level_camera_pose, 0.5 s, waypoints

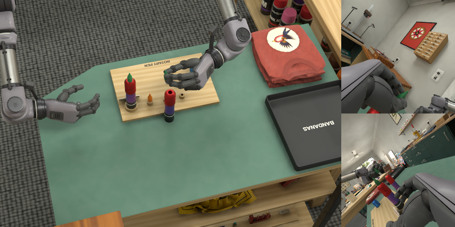R -215 1407 996, 60 23 76, 79 0 -62, 48, tips 15 15 124, 23 79 125, 5 78 125, -11 40 66, -27 38 59. L 29 1317 1000, -98 15 -11, -7 22 97, 10, tips 16 -32 125, 21 -56 125, 5 -57 125, -12 -41 59, -27 -39 54. Base. Camera 2321, 2 83 55, 100 -3 0
R446852499560523576579500438048t500500500i500500500m500500500r500500500l500500500 L507829500402515489493522597010t500500500i500500500m500500500r500500500l500500500 B500500500

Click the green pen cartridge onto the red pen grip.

Rt500499500m500500499r500500499 L510832496403501477477508597000t501494499i500504499m500503499
